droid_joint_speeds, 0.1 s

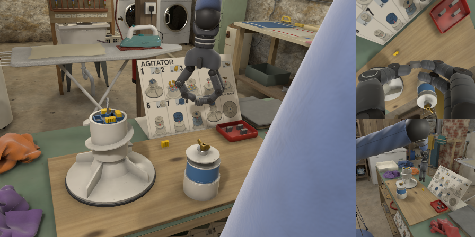R joints 128 53 -133 111 -71 16 -72, 701 -413 199, 0 1 -100, -83 -56 -1, 16, tips 0 -21 158, 15 20 160, -15 16 159. Torso joints 670. Camera 64 217 576, 68 -58 -44, -63 -77 5

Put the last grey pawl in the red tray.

[-0.02, 0.33, -0.21, -0.14, 0.02, -0.21, -1.30, 0.99, 0.000, 0.000, 0.000, 0.000, 0.000, 0.000, 0.000, 0.000, 0.000, 0.002]
